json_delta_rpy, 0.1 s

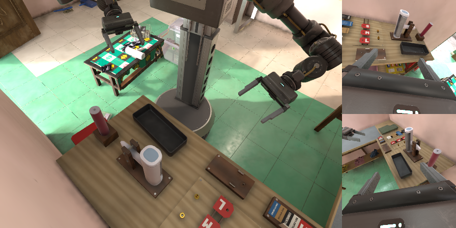R 441 -66 282, 46 76 -45, 87 -50 4, 110. L 420 440 225, 74 -50 -44, -51 -85 11, 110. Base. Camera 921 405 736, -51 -29 -81, -51 86 2

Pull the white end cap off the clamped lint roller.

{"base": {"forward": 1.0, "left": 0.0, "turn_left": 0.8}}
